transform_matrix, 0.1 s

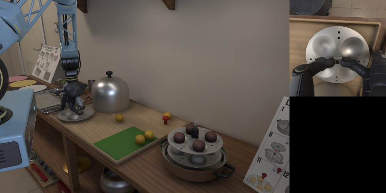R 322 578 844, 0 0 -100, -37 93 0, 15, tips 0 -20 157, 30 111 168, 0 18 159, -30 111 168. Camera 260 -597 1328, 34 88 -34, 93 -37 -1
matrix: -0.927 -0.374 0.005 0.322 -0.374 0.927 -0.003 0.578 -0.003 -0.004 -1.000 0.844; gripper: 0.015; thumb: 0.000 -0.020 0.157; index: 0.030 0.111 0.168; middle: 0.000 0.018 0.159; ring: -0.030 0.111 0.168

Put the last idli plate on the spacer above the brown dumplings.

matrix: -0.927 -0.374 0.005 0.322 -0.374 0.927 -0.006 0.577 -0.002 -0.007 -1.000 0.850; gripper: 0.000; thumb: 0.000 -0.008 0.150; index: 0.030 0.108 0.170; middle: 0.000 -0.004 0.147; ring: -0.030 0.108 0.170
